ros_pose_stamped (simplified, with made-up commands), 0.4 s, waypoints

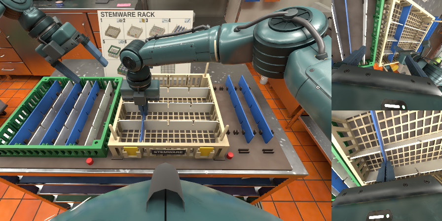R 480 73 85, 1 0 -100, -1 -100 0, 2. L 525 230 219, 0 -50 -86, 0 -86 50, 110. Base. Head 0 48. Camera 108 0 504, 67 0 -74, 0 -100 0
right_pose: {position: {x: 0.4801, y: 0.0732, z: 0.0850}, orientation: {x: 1.000, y: -0.004, z: 0.003, w: 0.002}}
right_gripper: {position: 0.0018}
left_pose: {position: {x: 0.5247, y: 0.2297, z: 0.2186}, orientation: {x: 0.966, y: -0.002, z: 0.000, w: 0.260}}
left_gripper: {position: 0.1100}
base: {forward: 0.0000, left: 0.0000, turn_left: 0.000}
head: {pan: -0.001, tilt: 0.839}

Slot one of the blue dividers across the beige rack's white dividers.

right_pose: {position: {x: 0.4800, y: 0.0732, z: 0.0824}, orientation: {x: 1.000, y: -0.005, z: 0.001, w: 0.002}}
right_gripper: {position: 0.0000}
left_pose: {position: {x: 0.5246, y: 0.2297, z: 0.2186}, orientation: {x: 0.966, y: -0.002, z: 0.000, w: 0.260}}
base: {forward: -0.0001, left: 0.0001, turn_left: 0.000}
head: {pan: 0.000, tilt: 0.837}
